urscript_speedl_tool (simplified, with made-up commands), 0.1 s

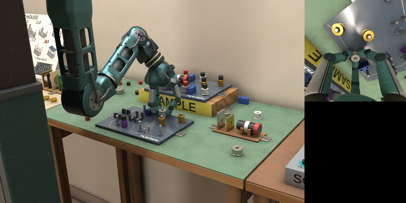R 6 452 1128, 0 100 0, -99 0 14, 17, tips 0 -17 152, 15 9 152, -14 8 153. Base. Camera 480, -2 35 94, 100 6 0

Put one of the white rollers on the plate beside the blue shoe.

speedl(in_tool([0.000, 0.000, 0.000, 0.00, 0.00, 0.00]), a=5)
rq_move(251)
set_thumb([0.000, -0.024, 0.019])
set_index([0.035, 0.025, 0.016])
set_middle([-0.030, 0.020, 0.024])
set_base([0.000, 0.000, 0.00])
